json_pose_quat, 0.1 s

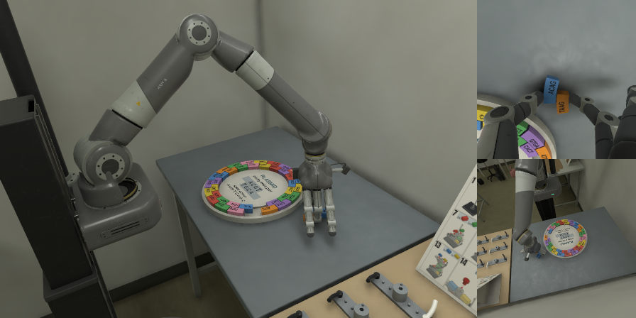R 605 -154 32, -1 -3 -100, -49 -87 3, 46, tips 0 -36 176, 30 124 157, 0 33 178, -30 125 157. Base. Camera 25 -889 720, 37 80 -47, 88 -46 -9
{"arm": {"position": [0.605, -0.154, 0.032], "rotation": [0.014, 0.967, -0.254, -0.003], "gripper": 0.046, "thumb": [0.000, -0.036, 0.176], "index": [0.030, 0.124, 0.157], "middle": [0.000, 0.033, 0.178], "ring": [-0.030, 0.125, 0.157]}, "base": [0.000, 0.000, 0.000]}

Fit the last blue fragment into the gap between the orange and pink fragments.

{"arm": {"position": [0.604, -0.153, 0.049], "rotation": [0.014, 0.968, -0.250, -0.003], "gripper": 0.030, "thumb": [0.000, -0.029, 0.174], "index": [0.030, 0.117, 0.163], "middle": [0.000, 0.020, 0.174], "ring": [-0.030, 0.119, 0.162]}}
